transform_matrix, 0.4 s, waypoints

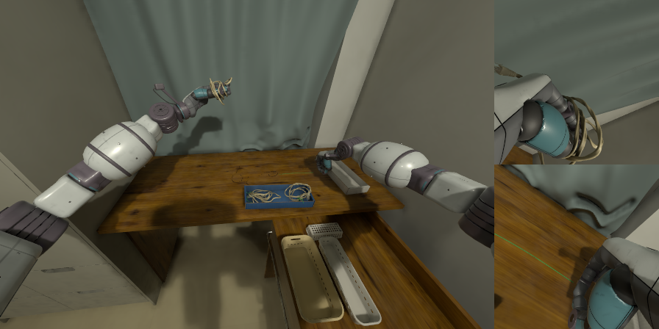R 917 -420 171, 0 0 -100, 100 10 0, 0, tips 24 48 133, 28 65 135, 8 55 85. L 861 85 618, 0 -97 24, -100 0 0, 0, tips 22 -53 153, 31 -65 156, 6 -57 153. Base. Head 0 36. Camera 173 0 751, 81 0 -58, 0 -100 0
right matrix: -0.096 0.995 0.000 0.917 0.995 0.096 0.002 -0.420 0.002 0.000 -1.000 0.171; gripper: 0.000; thumb: 0.024 0.048 0.133; index: 0.028 0.065 0.135; middle: 0.008 0.055 0.085
left matrix: -0.005 -1.000 0.001 0.861 0.242 -0.003 -0.970 0.085 0.970 -0.005 0.242 0.618; gripper: 0.000; thumb: 0.022 -0.053 0.153; index: 0.031 -0.065 0.156; middle: 0.006 -0.057 0.153
base: 0.000 0.000 0.000
head: 0.002 0.621

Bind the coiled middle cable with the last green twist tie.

right matrix: -0.072 0.997 0.001 0.957 0.997 0.072 0.003 -0.385 0.003 0.001 -1.000 0.142; thumb: 0.024 0.049 0.132; index: 0.028 0.063 0.134
left matrix: -0.006 -1.000 0.001 0.861 0.242 -0.003 -0.970 0.085 0.970 -0.005 0.242 0.618; thumb: 0.023 -0.065 0.148; index: 0.029 -0.052 0.151; middle: 0.005 -0.057 0.152
